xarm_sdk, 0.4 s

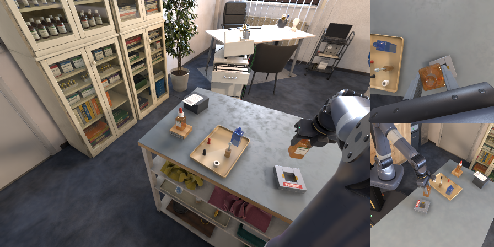R 467 -223 208, 33 -5 -94, -16 -99 -1, 42. Base. Camera 24 158 666, 75 5 -66, 7 -100 0
arm.set_servo_cartesian([466.6, -223.5, 208.1, -179.5, -19.5, -9.4])
arm.set_gripper_position(321)
base.move(0.0, 0.0, 0.0)

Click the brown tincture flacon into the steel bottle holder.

arm.set_servo_cartesian([451.9, -238.5, 146.3, -179.6, -19.3, -7.1])
arm.set_gripper_position(245)
base.move(0.1, 0.1, 0.0)
